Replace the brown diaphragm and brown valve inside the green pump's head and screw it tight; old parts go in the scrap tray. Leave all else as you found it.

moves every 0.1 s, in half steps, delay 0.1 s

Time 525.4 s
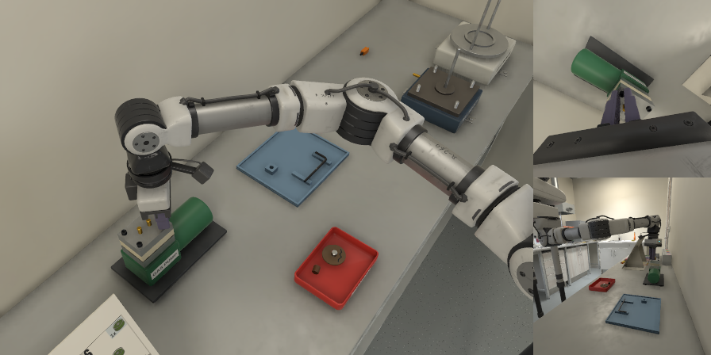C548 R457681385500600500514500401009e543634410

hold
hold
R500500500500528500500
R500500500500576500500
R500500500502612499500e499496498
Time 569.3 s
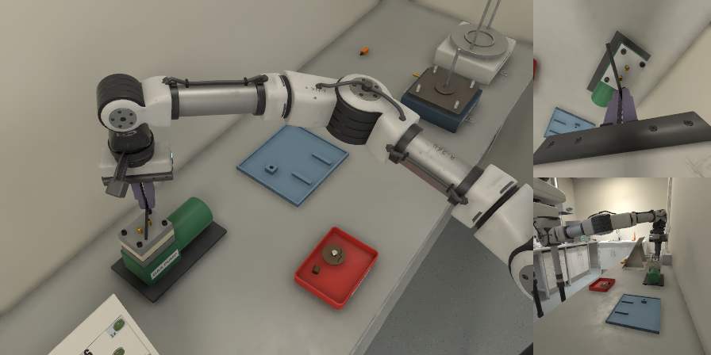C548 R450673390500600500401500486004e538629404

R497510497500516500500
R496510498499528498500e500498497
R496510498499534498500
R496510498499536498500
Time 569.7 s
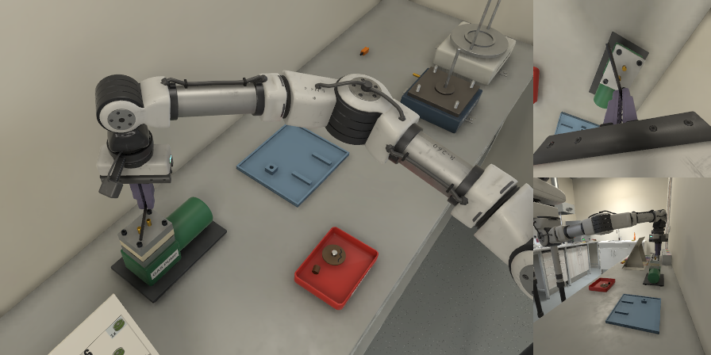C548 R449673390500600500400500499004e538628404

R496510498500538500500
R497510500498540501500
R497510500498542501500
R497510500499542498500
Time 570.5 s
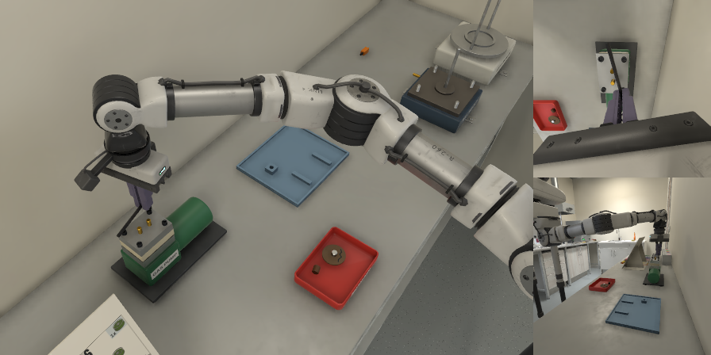C548 R448673390500600501409499540004e537628403

hold
R498508501
R498506504
R497504503497490500500
R497504500498478501500
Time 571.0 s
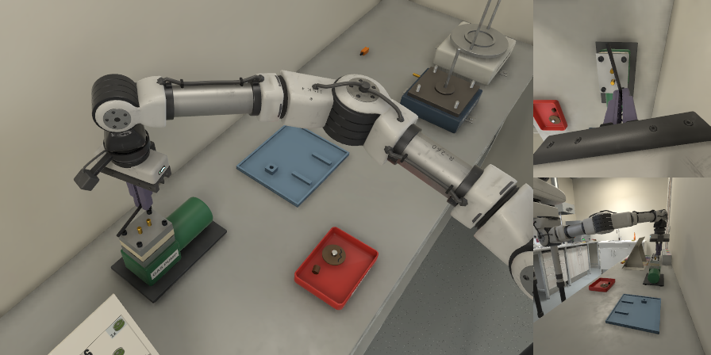C548 R448673390500600500408500540004e537628403

R498506494500470500500
R501506492500470500500
R504506492500470500500
R507506497498470501500
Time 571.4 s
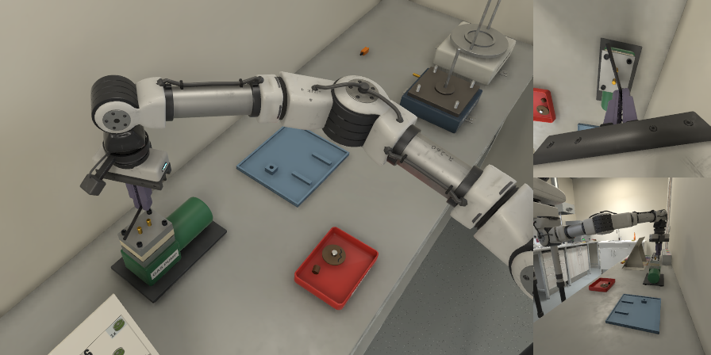C548 R448673389500600501402500522004e536628402

R509506498497468500500
R510506502497468500500e508498509
R508506507499470498500
R505506509499470498500
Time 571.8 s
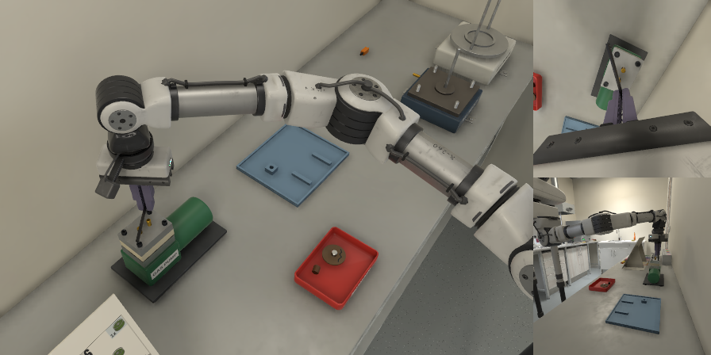C548 R450673389499600500400499500004e538628404

R499506508499470498500
R495506507500472500500
R497508500500482500500
R498504494500494500500
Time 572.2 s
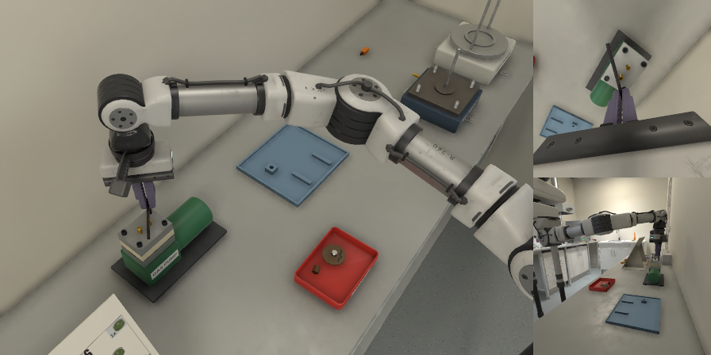C548 R450674390500600500402500481004e538629404

R499502493500512500500
R498500494500526500500
R498500494500534500500
R498500494499534498500e499496496
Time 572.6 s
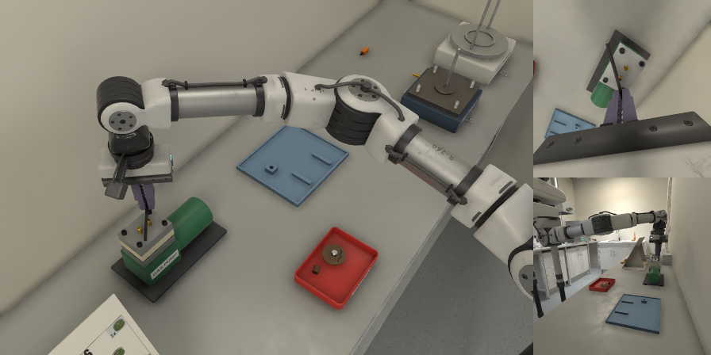C548 R449675390500600501400500491004e538629404

R498500494497534500500
R496500495497536500500
R496500495497536500500
R496500495500534500500
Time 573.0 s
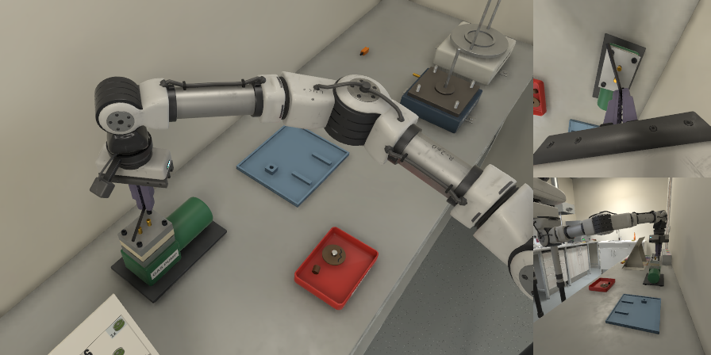C548 R449675390500600501401500515004e537628404

R499500496498522501500
hold
hold
hold
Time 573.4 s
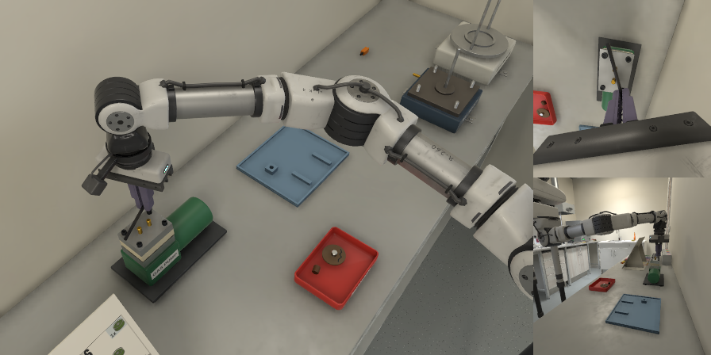C548 R449675390499600501404499527004e537629404

R496500498499548498500e494492492
R493500501499594498500
R491500502500606500500
R494500502500584500500
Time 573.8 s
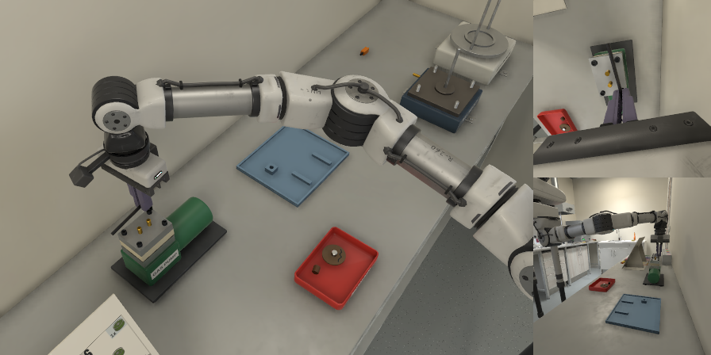C548 R448675390500600500422500562004e536628403

R497500500498550501500
hold
hold
R499500498500500500500
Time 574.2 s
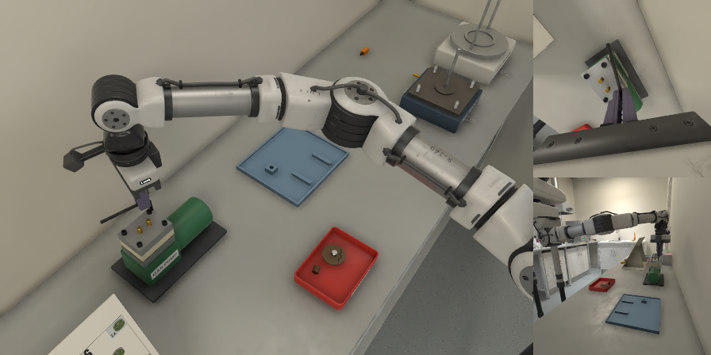C548 R447675391500600500444500583004e536628402

hold
R499500498500514500500e502492499
R497500500500538500500
R497500503500558500500
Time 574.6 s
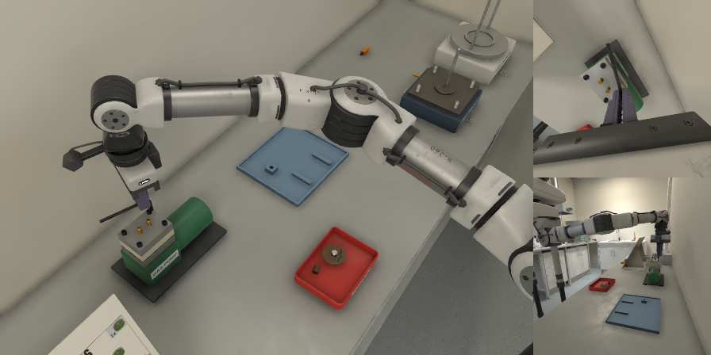C548 R447675391500600500449500586004e536628402

R497500503500570500500
R497500503498560501500e500496500
R497500500498532501500
R499500498498510501500
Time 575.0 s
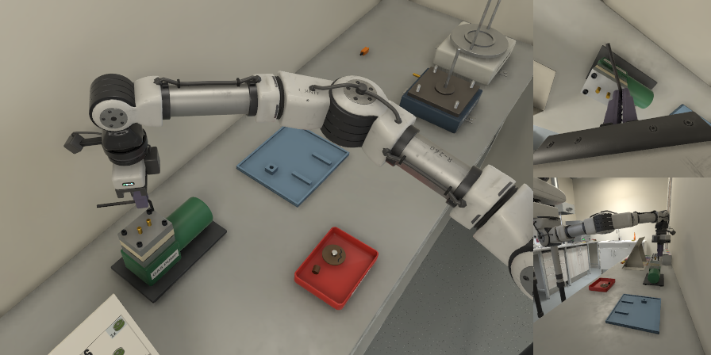C548 R447675392501600500488500599004e536627401

hold
hold
R497500500498524501500
R497500503498550501500
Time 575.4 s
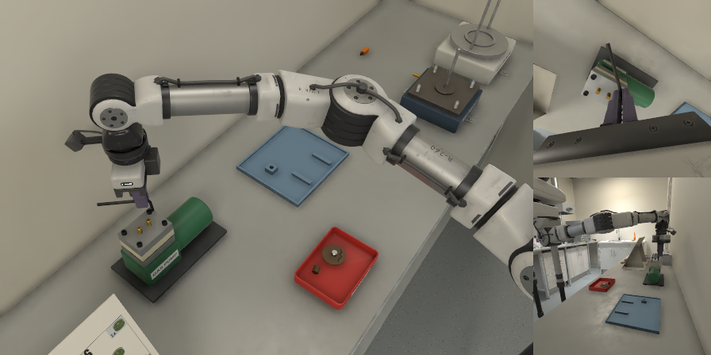C548 R447675392501600500491500600004e536627402

R497500503500568503500
R497500503501568502500e503494500
R497500500501546502500
R497500500498520501500
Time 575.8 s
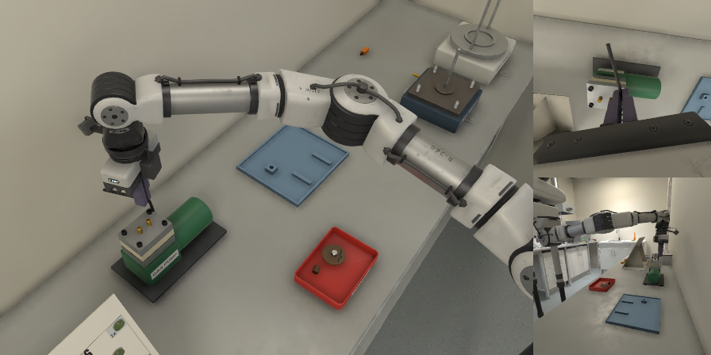C548 R447675393501600501534499594004e536627402

R497500497
hold
hold
R497500500500526503500
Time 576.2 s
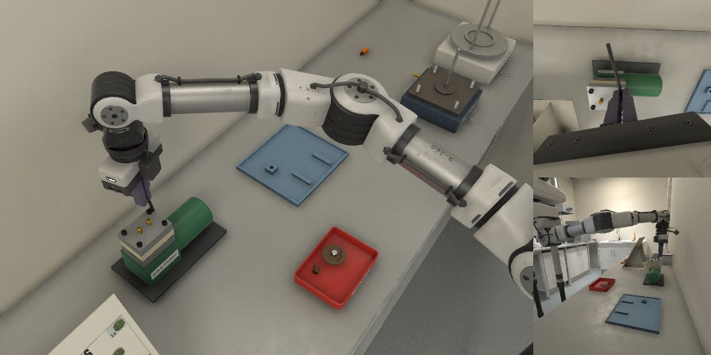C548 R447675393501600500537499593004e536626402

R498500501500552503500
R498500501500568503500
R498500501498568501500e501496502
R499500498498546501500
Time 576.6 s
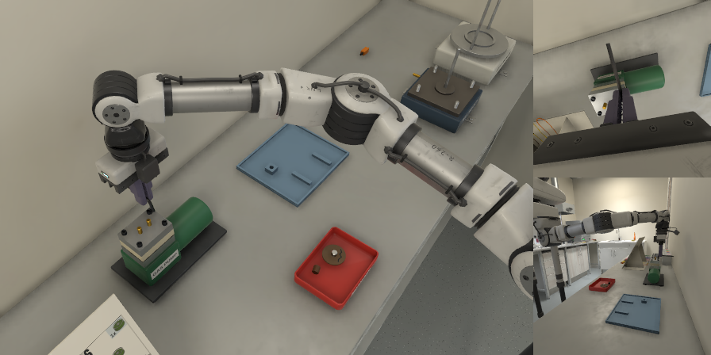C548 R448675394501600501566499575004e536627402

R497500497500520503500
hold
hold
R497500497498526501500
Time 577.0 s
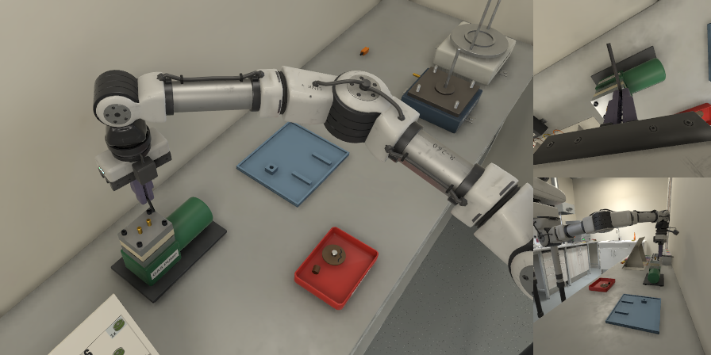C548 R448675394501600501577499564004e537626402

R499500498498552501500
R499500498498568501500
R499500498500568503500e509494505
R499500498500546503500
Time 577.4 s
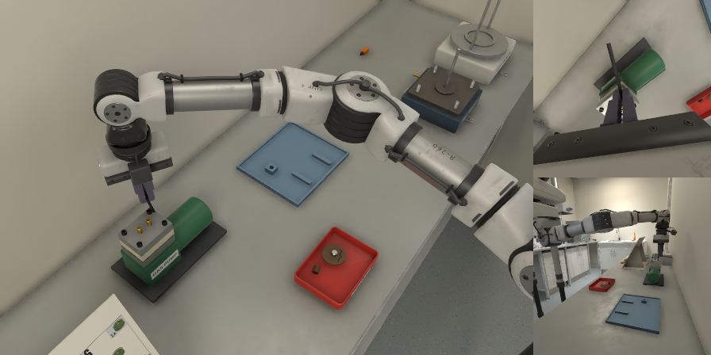C548 R448675395502600500594498535004e537626403

hold
hold
R496502501500502503500
hold
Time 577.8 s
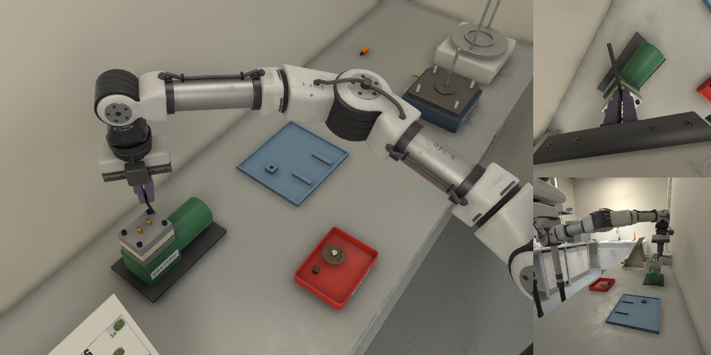C548 R449675394501600500598499521004e537625403

hold
hold
R497502503500510503500
R498502501500522503500
R500502503501544502500
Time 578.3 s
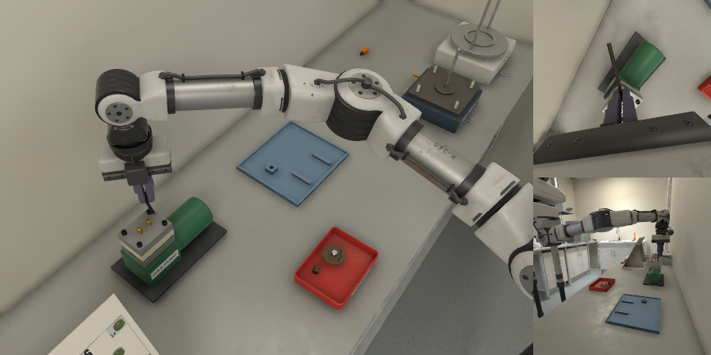C548 R449675394501600500599499517004e537625403

R501502502501558502500
R500502503501546502500
hold
R496502501
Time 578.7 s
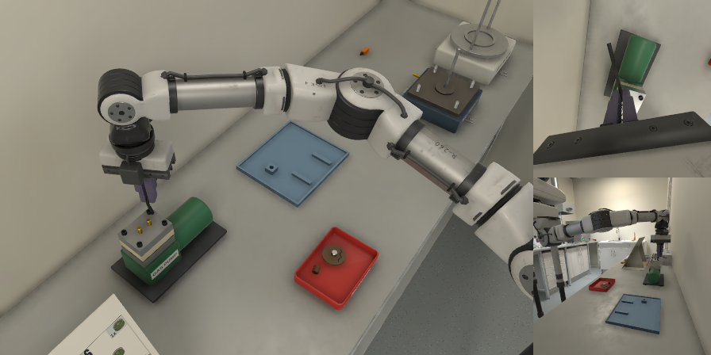C548 R450675394501600500599499487004e538625404

hold
hold
R496502501500510503500e504492502
R496502501500522503500
R498502501503544503500
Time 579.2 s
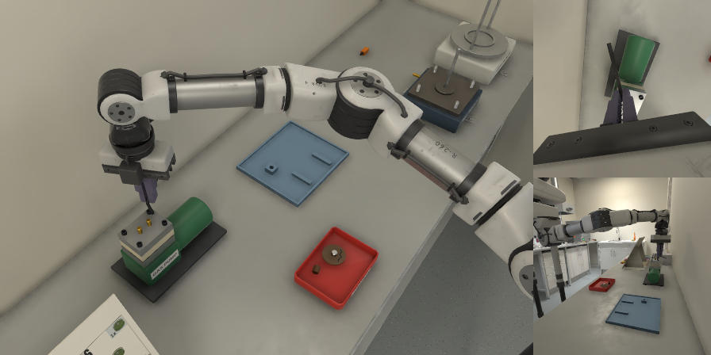C548 R450675394501600499598499482004e538625404

R500502500503558503500
R500502500503546503500
hold
hold
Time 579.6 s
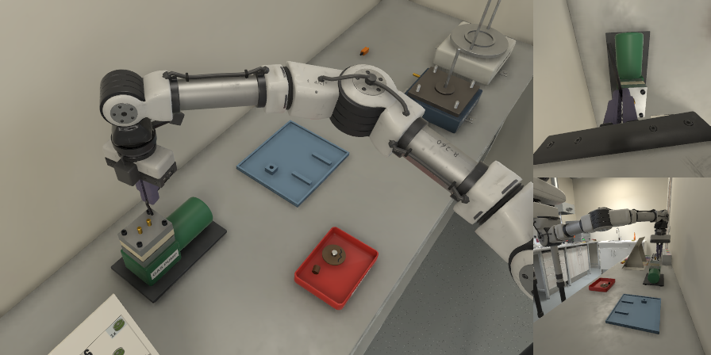C548 R450675394501600500589499454004e539624404

hold
R495502504500510503500
R497502503500524503500
R498502501501546502500e503490500
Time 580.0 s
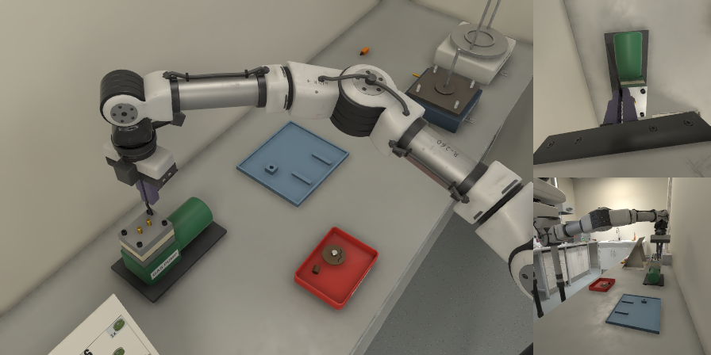C548 R450675394501600500586499450004e539624404

R500500500501558502500
R501500504503544500500
hold
hold
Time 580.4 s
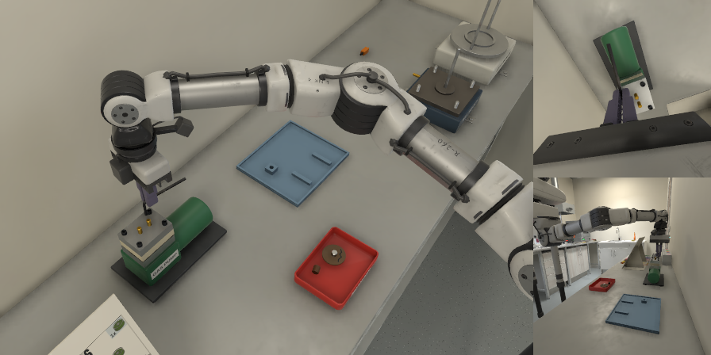C548 R450675393500600499568499426004e539623405

hold
R502500506503508500500
R504500505503518500500
R504500505502542499500
R505500503502556499500
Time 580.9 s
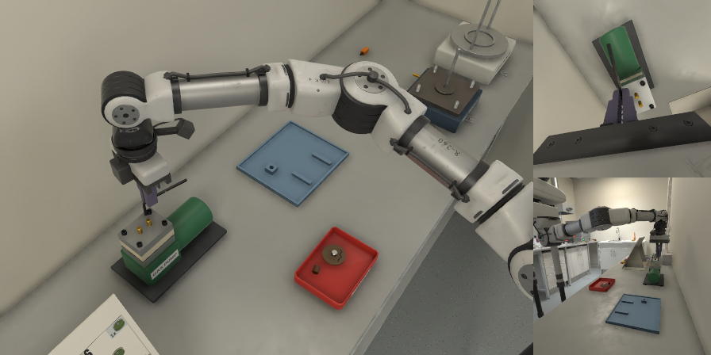C548 R450675393500600500563500423004e540623405

R504500505502544499500
R504500505502520499500
hold
hold
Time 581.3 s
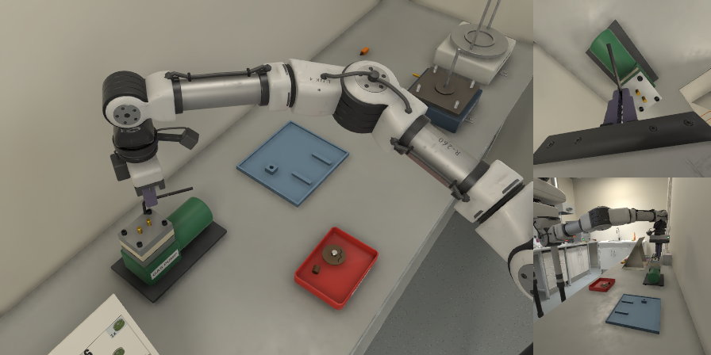C548 R450675393500600499540499408004e540623405

R502500506502494499500e502494499
R502498506502488499500e502494499
R502496506502486499500
R502496506502488499500
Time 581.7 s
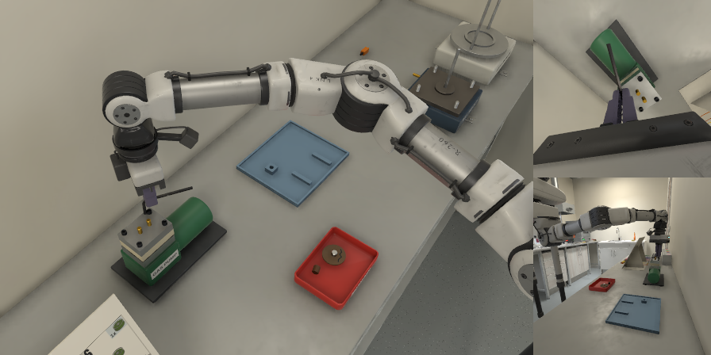C548 R450675393500600499543499410004e540622405

R502494506
R504494505
R504494505
hold
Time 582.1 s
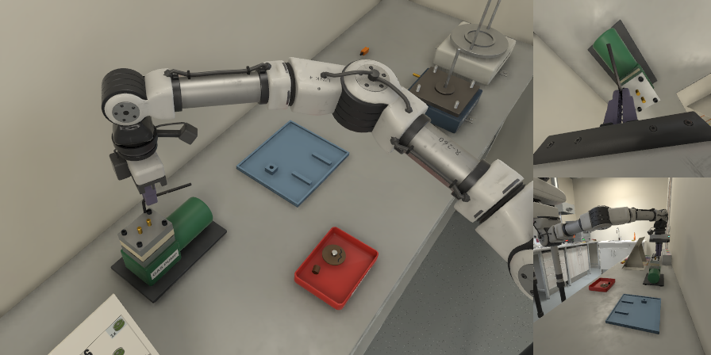C548 R450674393500600499548499412004e540622405

hold
hold
R500496500
R500492500500490500500
R499486498500450500500
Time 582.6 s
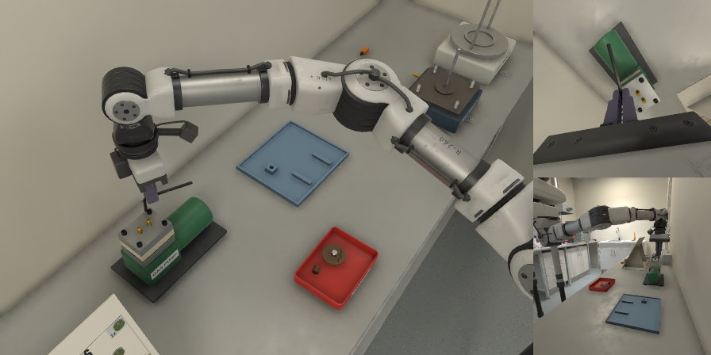C548 R451673393500600500548500412004e540622405

R499486498500408500500e497498497
R499488498498382501500e499498498
R499492498498376501500e497502500
R499496498497376500500e496508498
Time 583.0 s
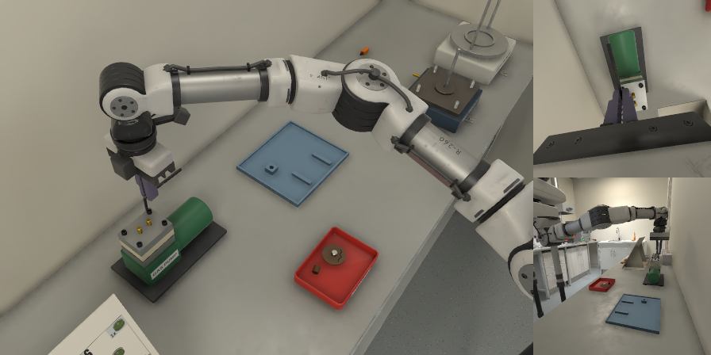C548 R451671393500600500586500449004e540621404

R499498496499376498500
R499498496500376500500e497510500
R498498494498374501500e500504500
R499498496498374501500
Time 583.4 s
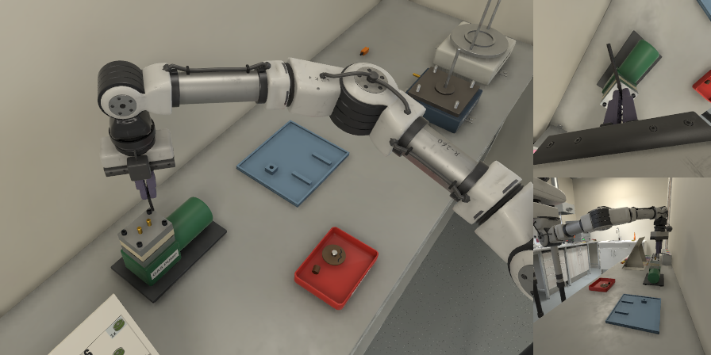C548 R450670392500600500595500532004e539623404

R499498496500376500500
R499498496500376500500e496506498
R496498495499374498500
R497498497499374498500e495500494
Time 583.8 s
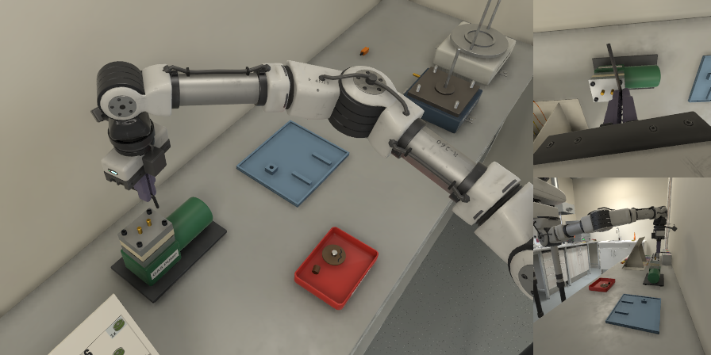C548 R450669391500600500537500593004e539625404

R498500494499374498500
R499498496498376501500
R499500496498376501500e501504502
R497498497498376501500
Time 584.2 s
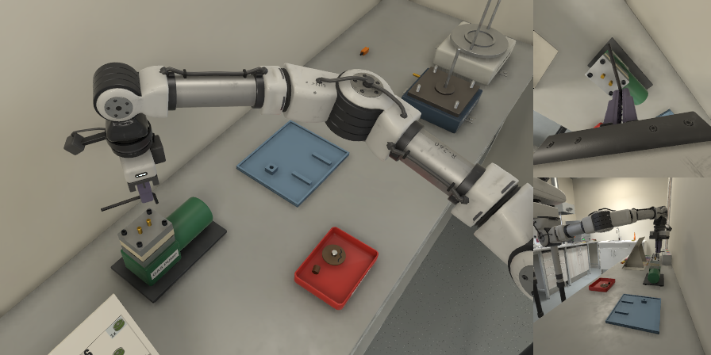C548 R450669391500600500453500588004e538626403

R498498494500374500500e497500497
R498498494498374501500
R499498496498382501500e497502500
R499500498499424498500
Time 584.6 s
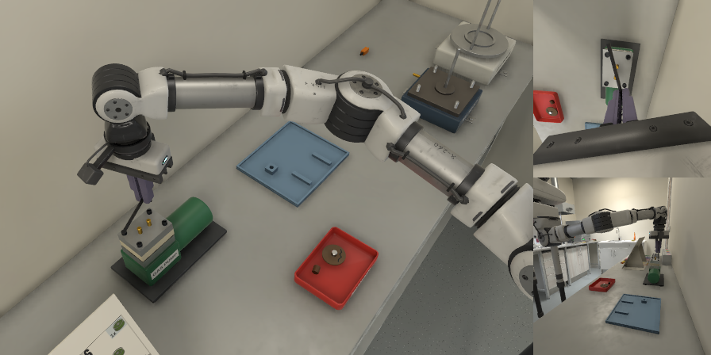C548 R449669390500600500402500521004e537626403

R500500500500468500500
R500500500
hold
hold
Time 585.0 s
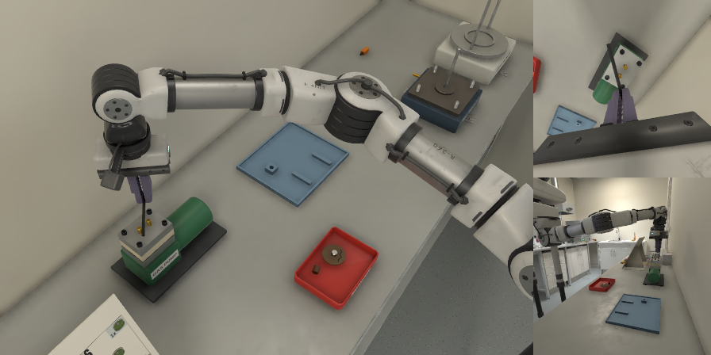C548 R449669389500600500401500487004e537627403

hold
hold
R502508499
R502516499
R501520502
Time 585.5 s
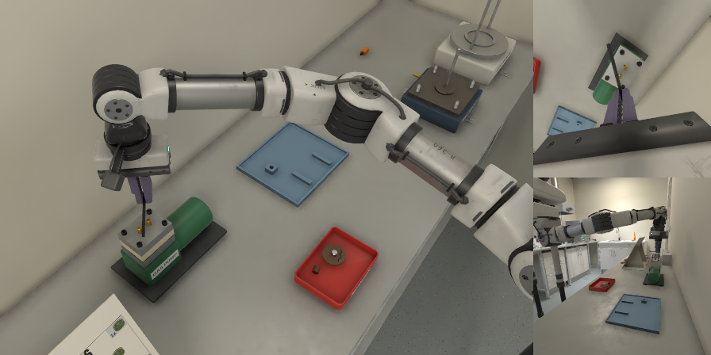C548 R449670389500600500401500487004e537627403

R501518502
R500514500500498500500
R500512500
R498508501
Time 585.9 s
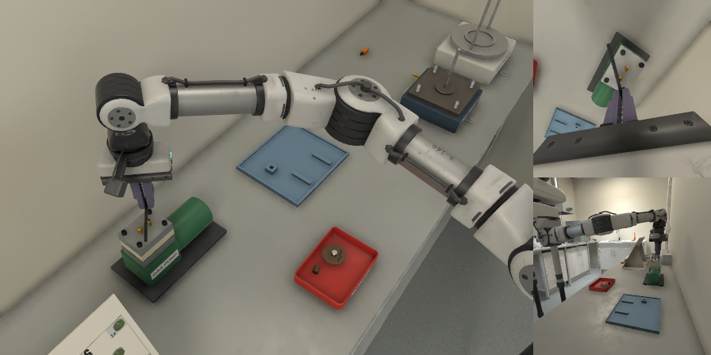C548 R449673389500600500401500487004e538629404

R500506503
R498502501
R497502500
R496500495
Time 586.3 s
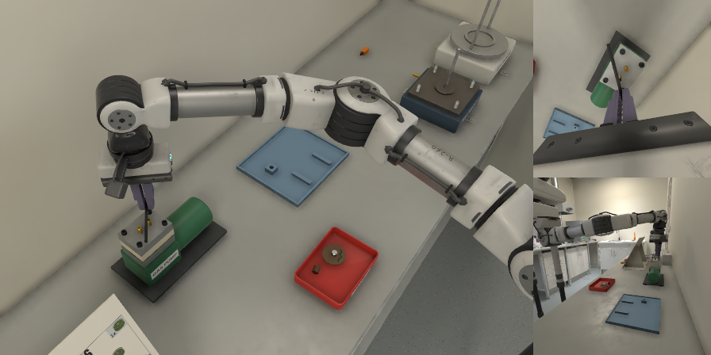C548 R449674390500600500401500486004e538630404

R499500496
R502500496
R505500496
R506500498
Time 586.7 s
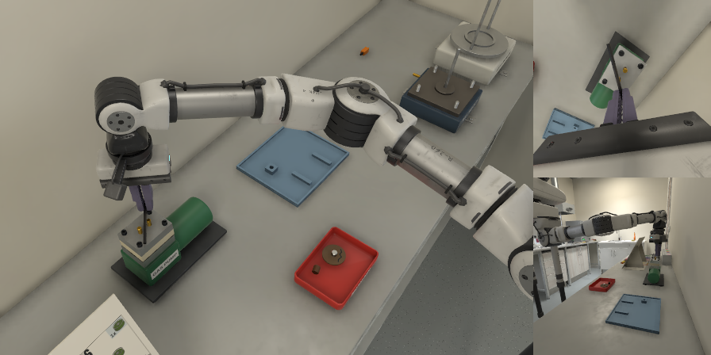C548 R449674389499600500401499487004e537630404

R507500499
R506500501
R501500502
R498500501
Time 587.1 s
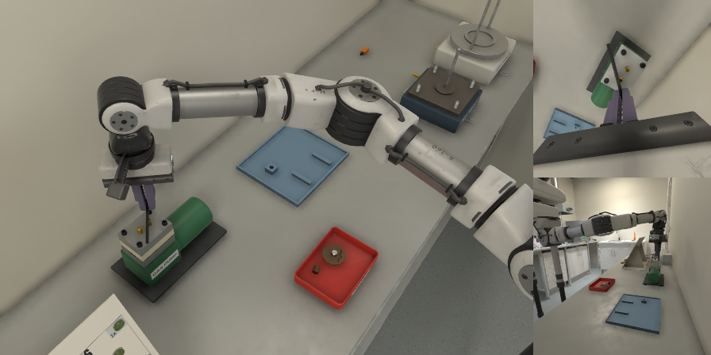C548 R450674390499600500401500486004e538630405

R497500503
R497502500500502500500
R497504497500506500500
R499504496500518500500e499494498
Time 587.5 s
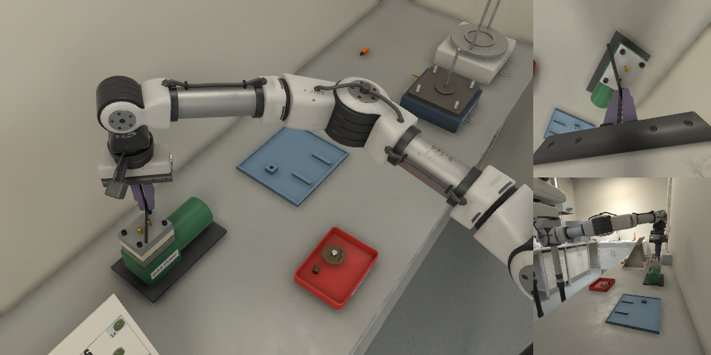C548 R449675390500600500401500487004e538630404

R499502498500528500500
R499500498500534500500
R499500498500534500500
R497498500500536500500
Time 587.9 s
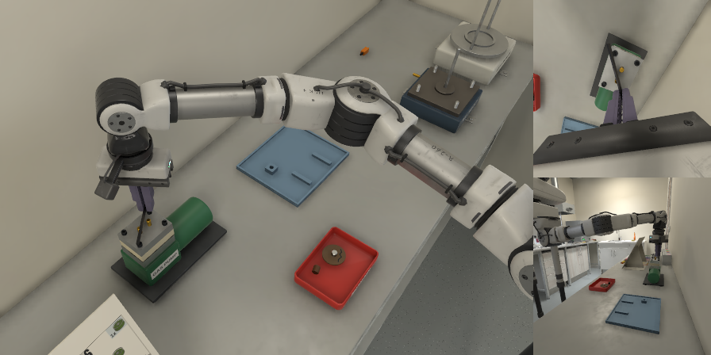C548 R449675389499600500400499507004e537629404

R497498500499540498500
R497500500499542498500
R497502500500540500500e497494497
R499500498500526500500
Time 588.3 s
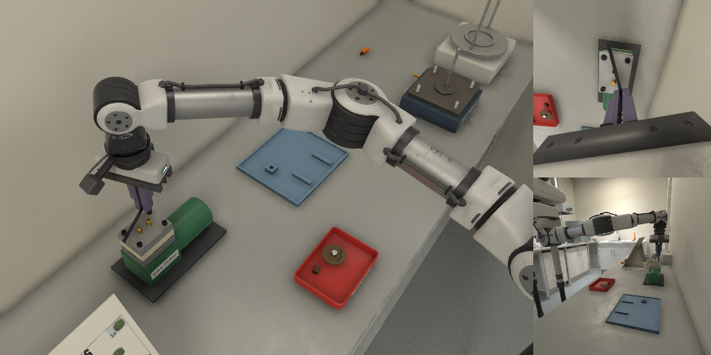C548 R448675390500600500406500533004e537630403

R499500498500512500500
hold
hold
R499500498500524500500
